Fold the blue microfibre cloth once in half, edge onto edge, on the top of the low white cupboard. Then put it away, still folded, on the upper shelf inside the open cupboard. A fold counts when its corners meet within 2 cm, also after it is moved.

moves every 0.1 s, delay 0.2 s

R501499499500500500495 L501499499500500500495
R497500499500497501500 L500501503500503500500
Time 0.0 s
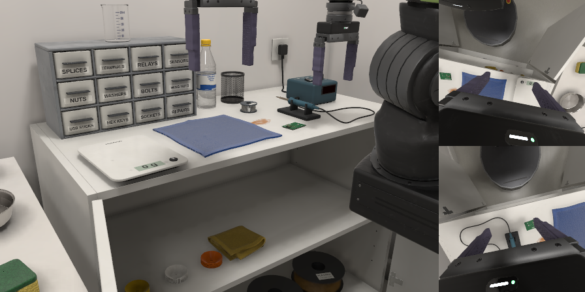C520 R579554514500600500417500444110e651457480 L504532439500600500417500444110e571449389

R490502499500491501489 L497505508501509500489
R484504500500486501500 L494508512501513500500
R480505500501483502490 L493510515501516500483
R479505500501482503500 L493511516501517500500
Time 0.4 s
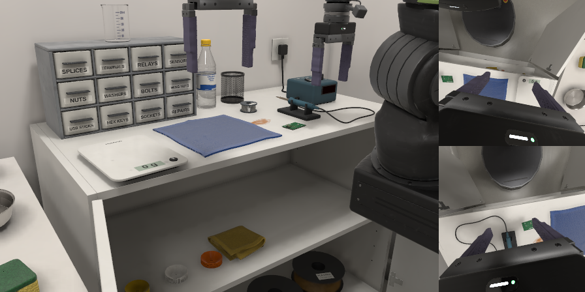C520 R576554514499600500423499437100e650457481 L503534441500600500412500452109e568449389

R479506499500481503494 L493511516501517500492
R479506499500481503500 L493511516501517500500
R479505499501481503494 L493511516501518500494
R479505499501481503500 L493511517502518501500
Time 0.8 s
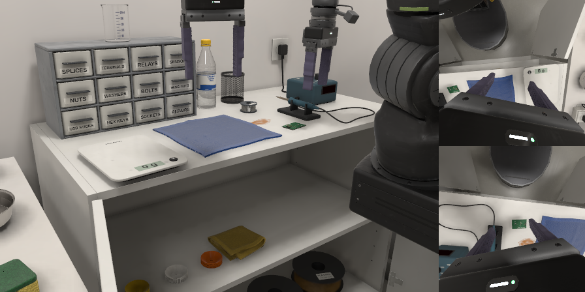C520 R566557514496600499444497417087e644460485 L499539449501600501403501476087e555452386

R479505499501482502494 L493511517502517501494
R480505499500482502500 L494510516501517500500
R480505499500481503494 L493510516501517500494e466520499
R480506499501481503500 L493511516501517500500
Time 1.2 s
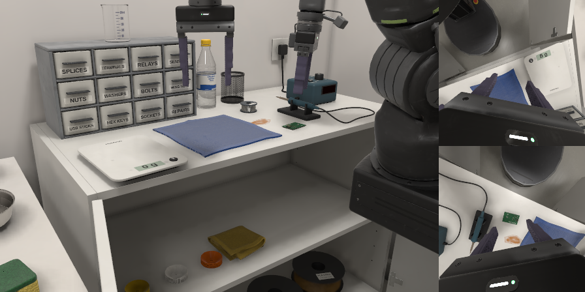C520 R556560514493600499470497405075e638463488 L496544456501600503400501503075e540458384

R479505499501482503494 L493511516501518500494
R479505499500482503500 L494511517501518500500
R479505499500481502494 L494511517501517500494e483513512
R480505499501481502500 L494511516501517501500e488510514
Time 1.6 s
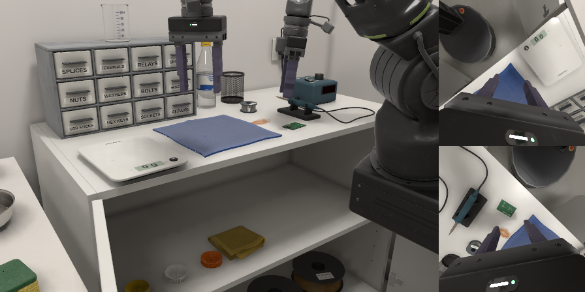C520 R546562514489599497499497400063e632468492 L492549464503600503405502531063e526467385

R480505499501482503494 L493510516502517501494e489510514
R480505499500482503500 L493510516502517500500e489511515
R479505499500482503494 L493511517501517500494e490511517
R478507499500482503500 L493514518501517500500e490511519
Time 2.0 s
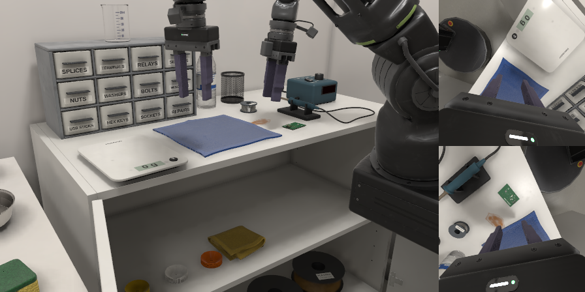C520 R537565514488599494528497404051e625474495 L489555471504600504416501555051e519472391

R477510499501482503500 L492519519501517501500e490514521
R475514499501485502497 L492527520501514501500e487520521
R475517499500489502500 L492535520501510500500
R479517500500493502500 L493534516501506500500
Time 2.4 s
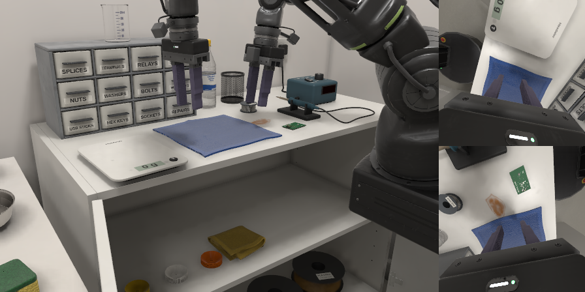C520 R526569514486599491553499415042e617483498 L485563480505600504433501575045e514478399

R486513500 L496526511501503501497
R493507499 L498514506
L500504502
L501500500
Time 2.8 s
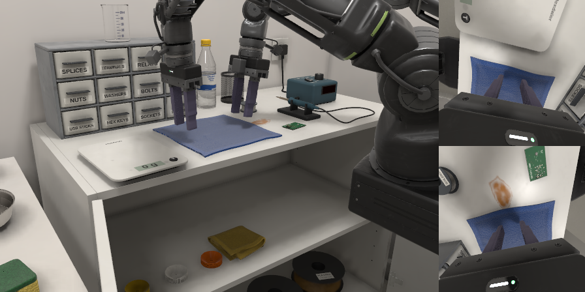C520 R518576513486598489560500420042e608493497 L482576486506600504440500580044e509487407

hold
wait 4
R502499500 L502498499
R502498500
L502498500
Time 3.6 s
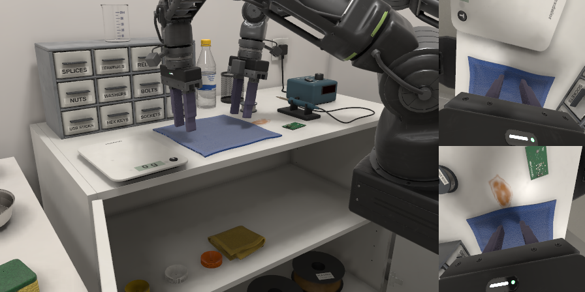C520 R518576514486598489560500420042e607493497 L482577487505600504440500580042e509488407

hold
hold
R502501499 L501500500
R501509499 L500508500
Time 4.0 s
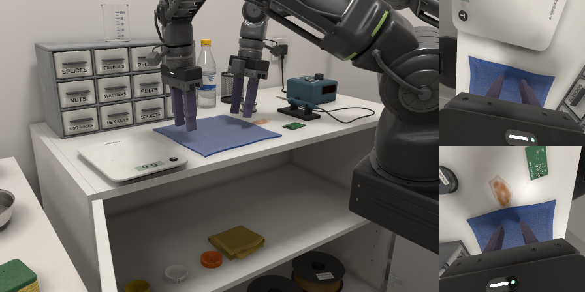C520 R518576514486598489560500420042e607493497 L482577486505600504440500580042e509488407

R501516499 L499516500500501500500
R501517499 L499516500
R501513499 L500512501
R501506500 L502506500
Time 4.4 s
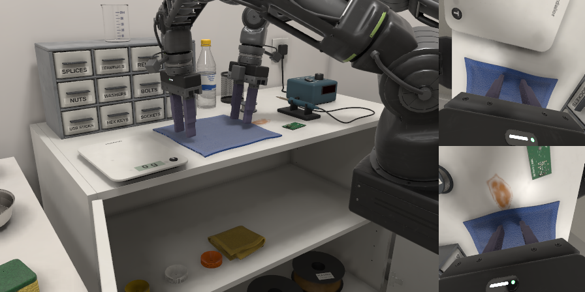C520 R518581513486598489560500420042e607494498 L481582487506600504440500580042e508489408

R502501500500501500500
hold
hold
R501502500 L501502500
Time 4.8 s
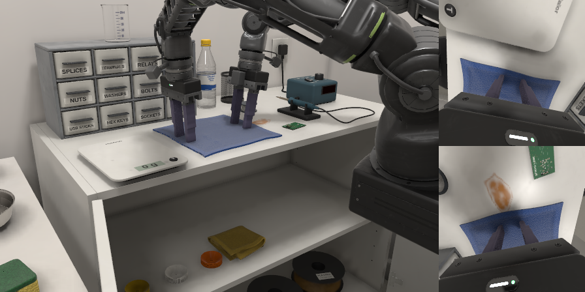C520 R518584513486598489559500420042e606496498 L482584487505600504440500580042e507491408

R501504500 L501503500
L501503500
hold
hold
R501503500500500500490 L501502500500500500490
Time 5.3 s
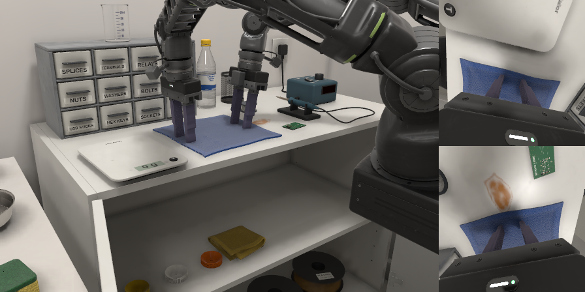C520 R518584513486598489559500420042e606496498 L482584487505600504440500580042e507491409

R501502501500500500490 L500501501500500500490
R500501501500500500490 L500501501500500500490
R500502501 L500501501
R501502500500500500490 L500501501500500500490
R501502500500500500490 L501501500500500500490
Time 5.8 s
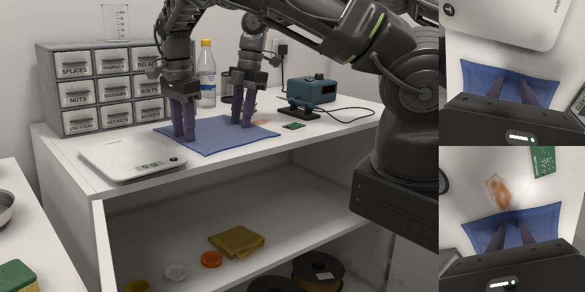C520 R517584514486598489559500419032e606496498 L481584487505600504440500580036e507491409

R500502501500500500490 L501501500500500500490
R500501501501499500490 L500501501500500500490
R500502501501499500490 L500501501500500500490
R500502501500500500490 L500501500500500500492
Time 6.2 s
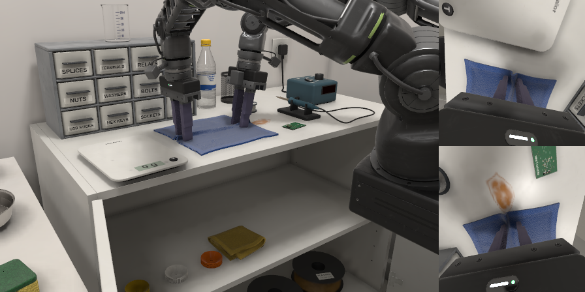C520 R517584514486598490559500420023e606497498 L481584488505600504440500580018e507492409

R501502501500500500492 L500501500500500500494
R501502501500500500493
L500502500
hold
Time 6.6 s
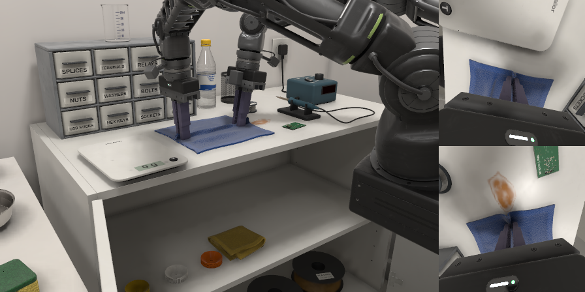C520 R516584515486598490560500420008e605497498 L481584488506600504440500580007e507492410

hold
hold
R501487499503501503500 L499486499503501503500
R499471498507501505500 L498470498507501506500
R499458497510501507500 L498458497510501507500
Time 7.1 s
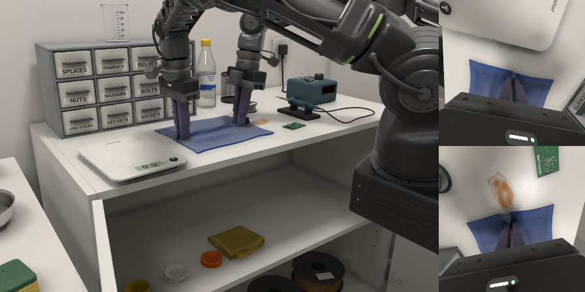C520 R516584515486598490560500420008e605498498 L480584488506600504440500580007e507492410

R499454496511501508500 L497454497511502508500e514472471
R499455496512502508500 L496455498511502509500
R500461495512503508500 L497460497511502508490
R506475488510502507500 L503474490510502507500
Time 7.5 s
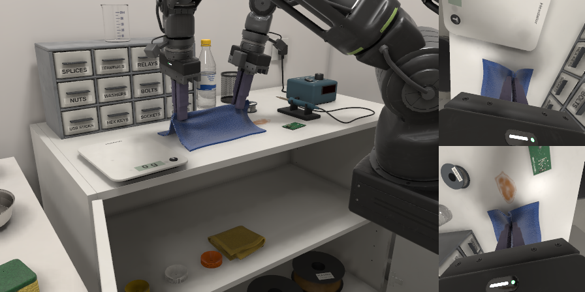C520 R515568513476597503558517420007e612482494 L479568488496598518443483580006e512480399

R513491481508501505500 L511491482508502505500
R517505475505500504500 L517506475505501504500
R520515473503500502500 L519516472503500503500
R521521473503500502500 L520521472503500502500
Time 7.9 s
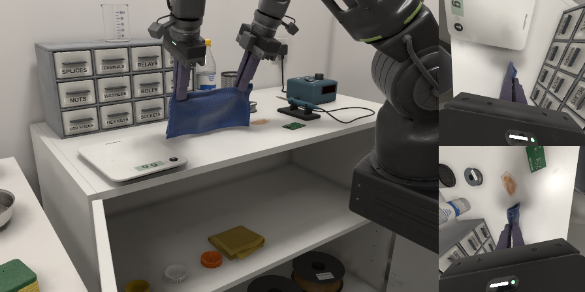C520 R517557508467592519553535422007e621469486 L480557483487594533448465578004e523469387

R520522473503500502500 L519522472503500501500
R520523474502500501500 L519523473502500501500
R519524475502500501500 L518524474502500502500
R517524477503500502500e496496484 L517524476503500502500
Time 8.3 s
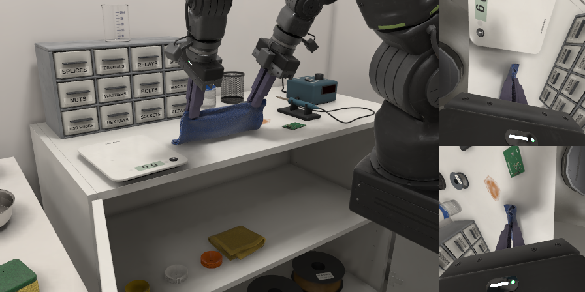C520 R525565496463590523551540424007e625463479 L488565471483591537449460576004e535460382

R516523479503501502500 L515523478503500502500
R514521483503501502500 L513520482502500502500
R511517487503500501525 L510516486502500502527
R507509492 L506509492
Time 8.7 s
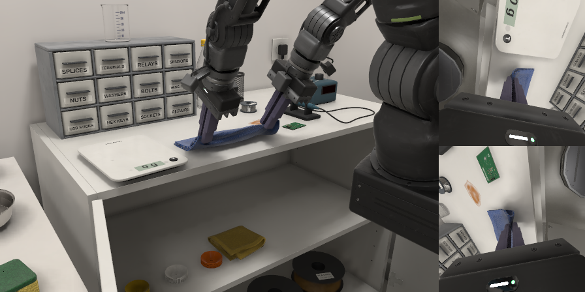C520 R532576485461588526550545426007e623461472 L495577461481589541450455574004e542457382

hold
hold
hold
R501499500
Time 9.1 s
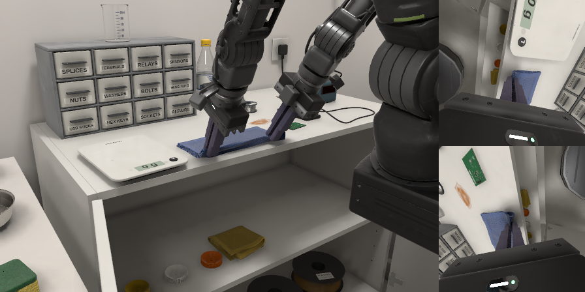C520 R535581481460587529550547427007e621461467 L498581457480588543451453573004e541457381

hold
hold
R501499499500500501512 L502499499500500500512
R502499499500500502500 L503499497502502498500
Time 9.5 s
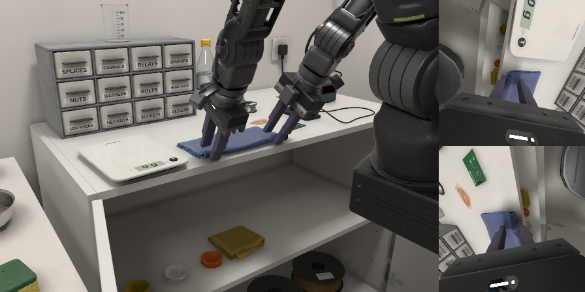C520 R535581482460587529550547427032e621461467 L498581457480588543451453573031e541457381

R503499497500499502500 L504499496504503496500
R503498496501499503500 L502498497505503496500
R503498496501499503511 L502496498506504497511e494506483
R504497496501498503500 L504496496507505495500
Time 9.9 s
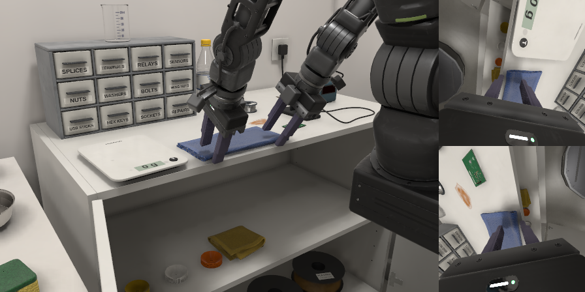C520 R535581481458586529549548427044e621460466 L498581456484588545451453573043e541458379

R505496495501498505514 L505495495509507493514
R505496493501498506500 L505494494511508492500
R506497493500498505500 L505495493511508492500
R505498496500498503500 L505497495507505494500
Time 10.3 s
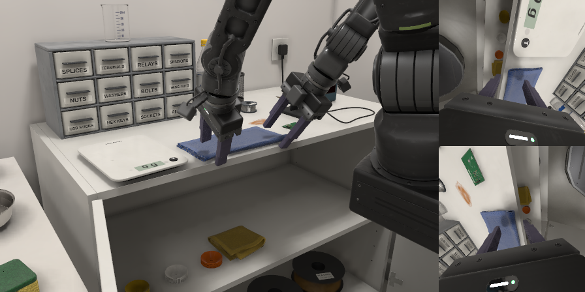C520 R537580479453583529548552429063e623458463 L499580454495583555452449572063e537463368

R502499498e501499497
hold
hold
hold
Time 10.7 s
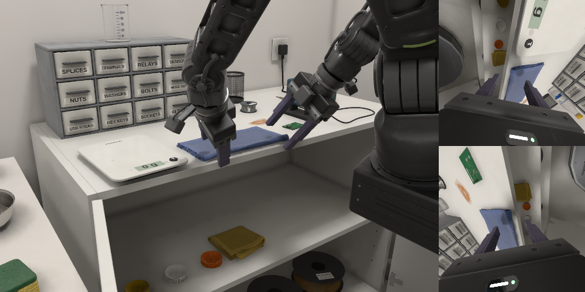C520 R538579477448581528547555431066e625457462 L501579452506577564453445570066e533471356

hold
R501504504503501502500 L500503502504501502500
R500508506507501504500 L499508504507501503500
R498510505509500506500 L498511504509501504500
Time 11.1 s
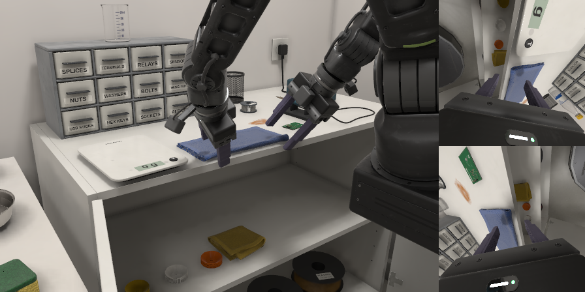C520 R538579477448580529547555431066e625457462 L501579453506576565454445569066e533471356

R498511506509500507500 L499511505510502505500
R498511506508500507500e479513500 L499511506510502505500
R498511505508500506500 L499512505509501504500e493541475
R498512504506500504500 L499512505506501503500e494537481
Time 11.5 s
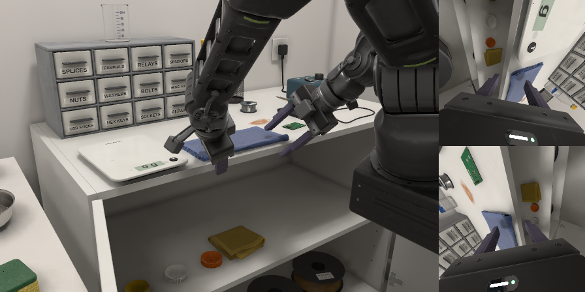C520 R537584480441571539541567439066e618461463 L500584455503566575459433562066e528484346

R499512504504500503500 L498511504504500503500e495528489
R501507502 L500507501e498515494
R503502498 L502502498e502506495
R506501493 L506500493
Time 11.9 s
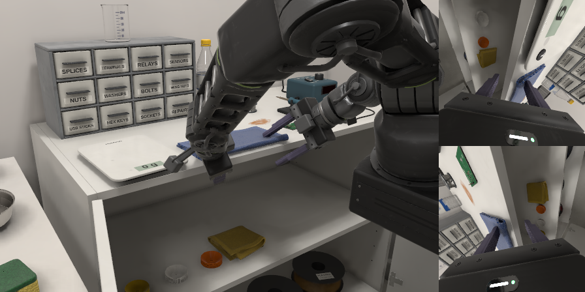C520 R535590482437564544537575445067e609467463 L499589457501559580463425555066e525500338

R509501489 L509500488
R511500487 L510500486
R510499488499499499479 L509498488499500500479
R503490497 L503489497
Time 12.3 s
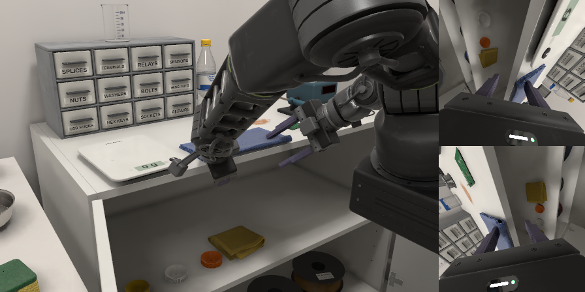C520 R538589479437564545536575445067e608467462 L501589453501559581463425555067e528502335

R497482506500500500467 L497481505500500499467
R497484506 L497484506500500499500
R500490501500500500465 L500491502500500500466
R502494499 L502494499
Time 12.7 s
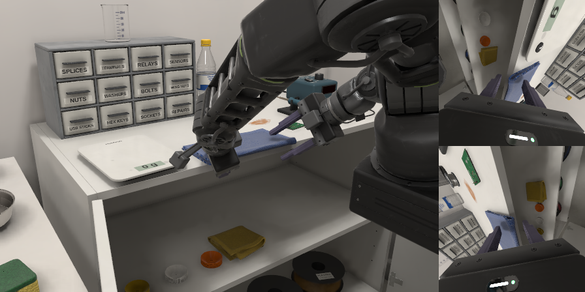C520 R538585478437564544537575445053e612464461 L501584453501559580463426555050e532499334

R502495498500500500471 L502494497500500500473
R503497498 L503496497
R502498498500500500478 L502498499500500500481
R502502498 L502502499
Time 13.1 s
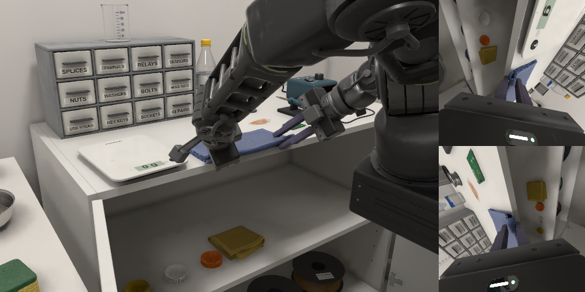C520 R539582477437564544537575445017e615462461 L502582452501560580463426556014e533496334

R501503499 L501503499
hold
R502499500
R502499500 L502499499
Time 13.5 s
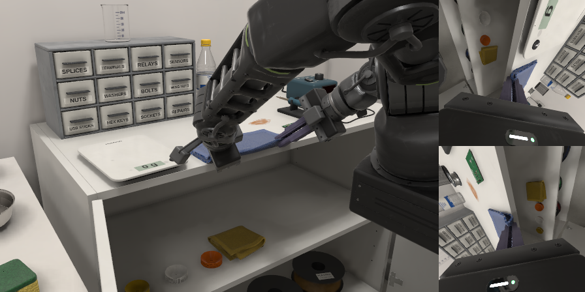C520 R539583477437564544538574445005e615462461 L502583452501560580463426556005e534497333

hold
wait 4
L501500501
R501500501
hold
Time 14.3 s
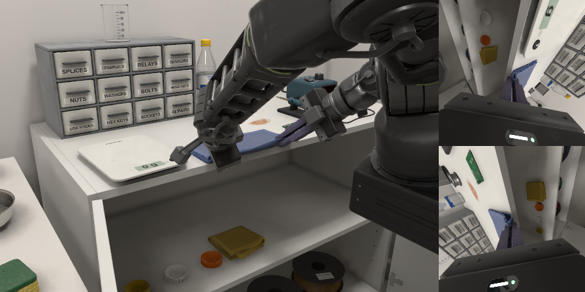C520 R539583477437564544538574445005e615462461 L502583451501560580463426556005e534497333

R501500500
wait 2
R500495500e499495497 L500495500e500495500
R500488500e499488497 L500487500e500487500
R501480500e501481499 L501480500e501480500
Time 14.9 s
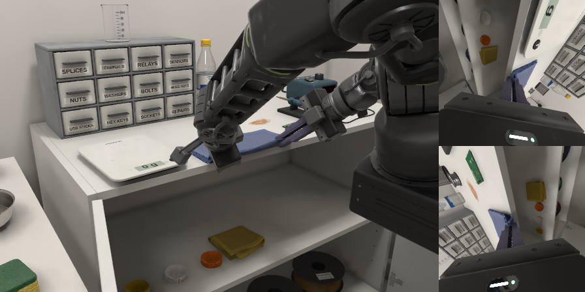C520 R539583477437564544538574445005e615463461 L502583452501560580463426556005e534497333

R501475500e504477500 L501475500e502477500
R501474500e504477499 L501474500e502477500
R501478500e500479499 L501478500e501480499
R501479500e499480500 L501480500e500481499
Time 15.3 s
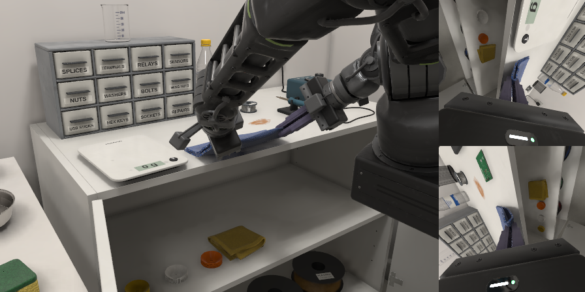C520 R539575477437564544538574445005e616455460 L502574451501560580462426556005e534489333

R501480500e499480500 L501480501e500481500
R501480500e499481500 L501480501e500481500
R501484500e496483500 L501483500e499483500
R501491500e493489500 L501491500e497490499
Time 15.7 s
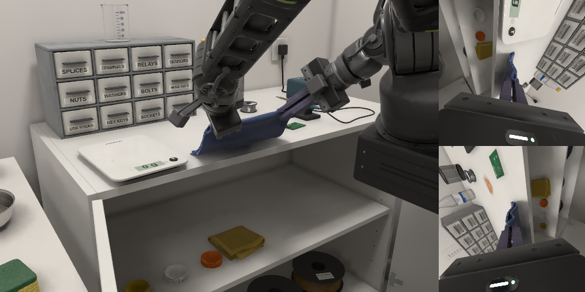C520 R539565477437564544538574445005e616445460 L502565452501560580462426556005e534479333

hold
hold
hold
hold
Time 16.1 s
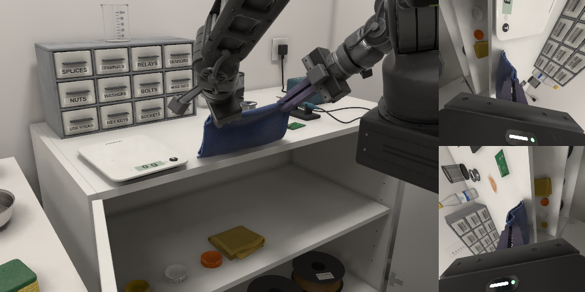C520 R539561477437564544538574445005e614440460 L502561452501560580462426556005e533475333

hold
hold
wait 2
R504496497495501497500 L504495496496500497500
R507492493491501494500 L507492491491500494500
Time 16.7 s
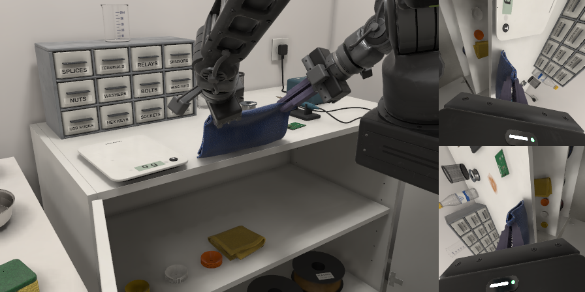C520 R539561477437564544538574445005e615440460 L502561452501560580463426556005e533475333

R508492492491500494500 L508492492490500494500
R506494493492500495500 L506493494492500495500
R505494493493500495500 L506493494494500495500
R505494493493500495500 L508493495494501495500e504506493
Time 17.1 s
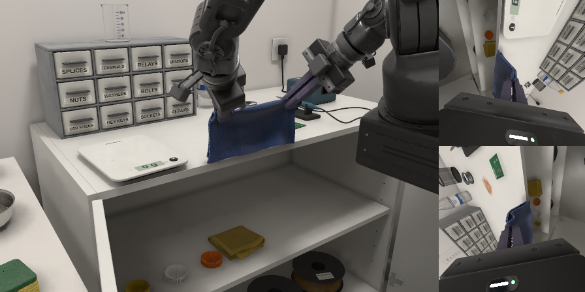C520 R541559474442573536542565437005e621437461 L504558449506569573457436564005e535464339

R508497493491500494500 L508497493491500495500e500518485
R514503491488500491500 L510503490488499493500e497501502
R520511491485500490500 L518511491485499490500e491482521
R524522492484500490500 L525521493484500489500e484479531
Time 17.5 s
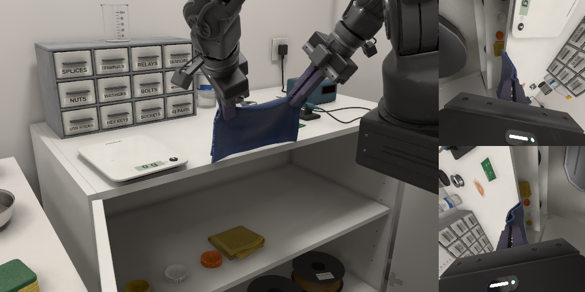C520 R544557471449582527547552429005e628434461 L507557445511576564452448571005e537464338

R527532496485500490500 L527531496486500490500e478486533
R527542500488500492500 L526540500489500492500e471498532
R524543500491499494500e469511485 L522539503492500495500e470507527
R517532502e465507453 L515529504
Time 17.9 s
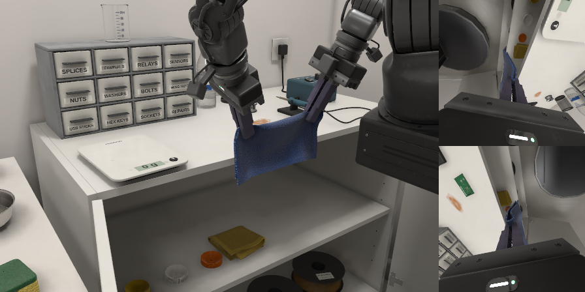C520 R554568468462592507553528420005e629435468 L518568443524585546446472579005e530457349

R509520506501500500500e470509449 L510520503
R510518505501501500500e474512461 L509517504
R508517506 L508518505
R510523507 L509523506
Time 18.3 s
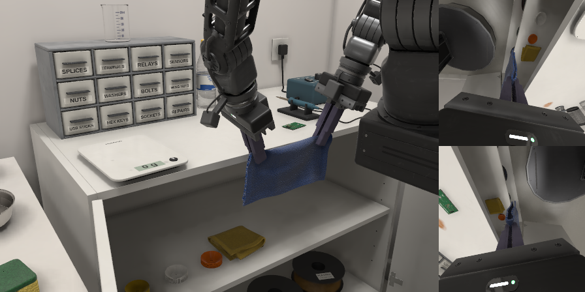C520 R560582469466594502555522419005e615439455 L524581444526587542445478581005e520461358

R514536508 L513535509
R516545511 L516544512
R517547513501500501500e458554486 L518547512
R519548513e463557492 L519547512500500501500
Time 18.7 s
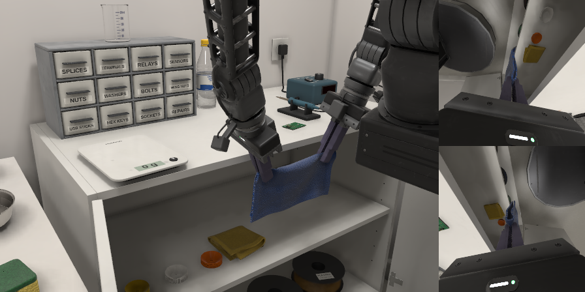C520 R565595473465594502554522419005e602450444 L529595448527586543445477581005e511468365

R520547513e470558500 L519546512
R523545515501500501500 L521545514500500502500
R527542519502500502500 L524541518501500502500
R530536523503500502500 L527535522502500503500
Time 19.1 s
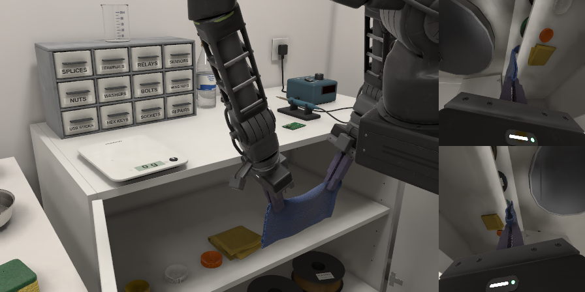C520 R573617479464593503554523419005e585474441 L537616454527586544445476580005e501479392

R534528527504500503500e492551516 L532529527503500504500e511534558
R536521531505500503500e496549518 L536522531505500505500
R538516534506500504500e500542527 L538515533506500505500
R538512536507500505500e506532548 L538511535506500505500
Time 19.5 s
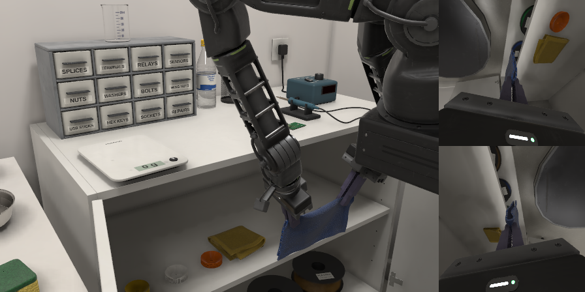C520 R587632490461592508553529420005e579499448 L550632465523585547447471579005e503494420

R537509537508500505500e514525562 L536509538507499505500
R530508539509500506500e519519562 L529508540509499506500
R514507542513500509500e522518554 L514506542513500509500
R498505541515501510500e523514544 L498504541515500511500
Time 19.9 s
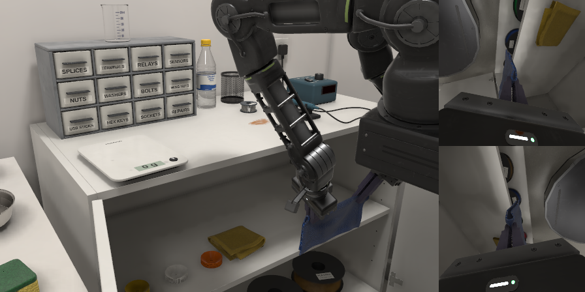C520 R603637506454587518551542424005e582514467 L566637481517581556449459575005e513506440

R486503538516501510500e521511534 L486502538516500511500
R478502535516500511500e521508531 L478501535517500511500
R476501534516500511500e524511530 L476501533517500511500
R477501533516500511500e528512531 L476501533516500510500
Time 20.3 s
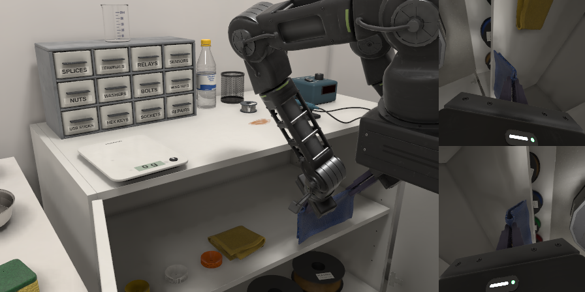C520 R601640524442573536542564436005e592520488 L564639499505568573458436564005e521517448

R476503532516500511500e541513539 L475502534516500510500
R476503533516500511500e553515542 L475503535516500511500
R476503535515500511500e553522531 L475503534516500511500
R476503534515499511500e544531515 L476504533515500511500
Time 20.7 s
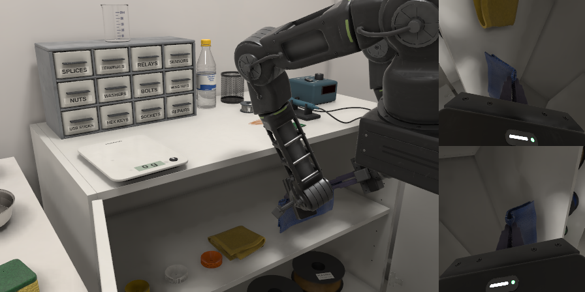C520 R590641540432552552530584455005e606525503 L553641515496549587470416545005e525528447

R477504532515499510500e537537503 L476505532515499510500
R484507521510500507500e531530499 L483507522510499507500
R499512499499500500500e522511504 L498512499499500500500
R511518481490499494500e518494510 L510518482491500494500
